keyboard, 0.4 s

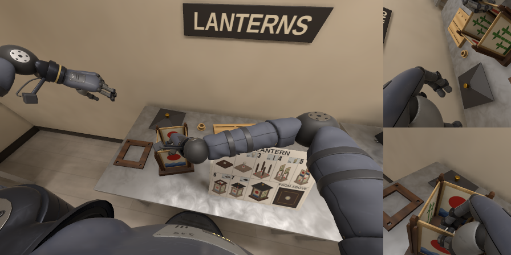R -93 491 273, -40 92 -4, -14 -2 99, 0, tips 15 38 124, 23 53 125, 6 53 125, -9 42 57, -20 39 53. L -367 335 437, -3 91 42, -100 0 -9, 50, tips 15 -14 124, 23 -80 125, 6 -79 125, -10 -40 66, -21 -39 60. Base. Head 12 50. Camera 705, 0 77 64, 100 0 0

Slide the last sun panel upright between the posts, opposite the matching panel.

R> a1 f14 x1 thumb 0 -2 1 index 0 1 1 little 0 -1 1 L> x1
